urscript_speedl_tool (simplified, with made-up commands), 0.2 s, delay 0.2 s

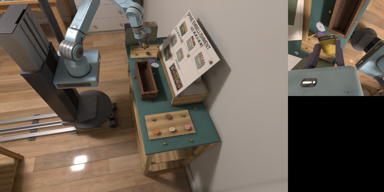R 13 663 820, 24 94 -25, -72 0 -70, 41. Base. Camera 1670, 3 83 55, 100 -4 0

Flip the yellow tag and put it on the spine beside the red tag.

speedl(in_tool([-0.191, -0.121, -0.068, -0.17, -0.01, 0.47]), a=5)
rq_move(130)
set_base([0.000, 0.000, 0.00])
